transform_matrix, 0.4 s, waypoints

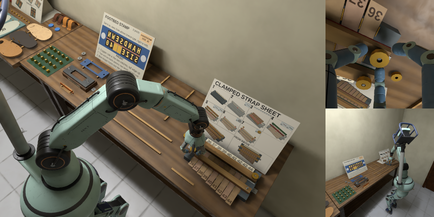R 422 -347 887, 1 -1 -100, 6 100 0, 43, tips 0 -29 146, 26 15 146, -25 14 146. Base. Camera -120 -605 1954, 47 39 -79, 64 -77 0
matrix: -0.998 0.057 0.005 0.422 0.057 0.998 -0.005 -0.347 -0.006 -0.005 -1.000 0.887; gripper: 0.043; thumb: 0.000 -0.029 0.146; index: 0.026 0.015 0.146; middle: -0.025 0.014 0.146
base: 0.000 0.000 0.000

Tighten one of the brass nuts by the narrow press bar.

matrix: -0.843 -0.538 0.001 0.422 -0.538 0.843 -0.006 -0.347 0.002 -0.006 -1.000 0.888; thumb: 0.000 -0.029 0.147; middle: -0.025 0.015 0.146
